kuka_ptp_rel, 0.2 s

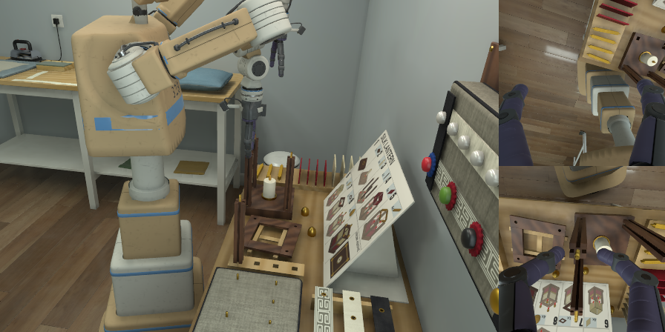R joints 117 9 -108 117 -67 18 124, 304 -107 212, 0 -1 -100, 28 96 -1, 38, tips 0 -29 146, 0 26 147. L joints 141 5 -135 77 -66 57 -117, 434 188 380, 0 0 -100, 0 -100 0, 126, tips 0 75 146, 0 -74 147. Torso joints 597. Base. Camera 127 -1153 668, 15 89 -43, 99 -15 3

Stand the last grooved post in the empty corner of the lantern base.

R: PTP_REL {A1 3.29, A2 1.78, A3 2.70, A4 0.12, A5 -1.49, A6 4.66, A7 -0.23}
R: GRIP(36.0)
